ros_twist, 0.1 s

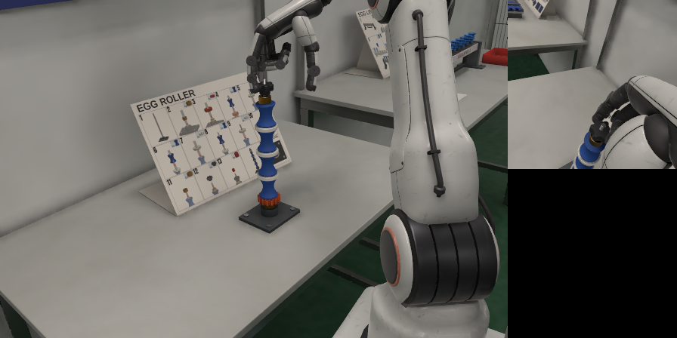R 473 -312 338, -19 28 -94, 84 54 0, 65, tips 21 8 177, 22 128 178, 9 62 105, -14 57 94, -30 56 84. Base. Camera -34 513 617, 52 -73 -44, -82 -57 -5

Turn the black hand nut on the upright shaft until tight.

twist: {linear: {x: 0.017, y: -0.082, z: 0.002}, angular: {x: 0.00, y: 0.00, z: 0.00}}
gripper: {position: 0.066}
thumb: {thumb_x: 0.000, thumb_y: 0.000, thumb_z: 0.000}
index: {index_x: 0.000, index_y: 0.000, index_z: 0.000}
middle: {middle_x: 0.000, middle_y: 0.000, middle_z: 0.000}
ring: {ring_x: 0.000, ring_y: 0.000, ring_z: 0.000}
little: {little_x: 0.000, little_y: 0.000, little_z: 0.000}
cmd_vel: {linear: {x: 0.000, y: 0.000}, angular: {z: 0.00}}
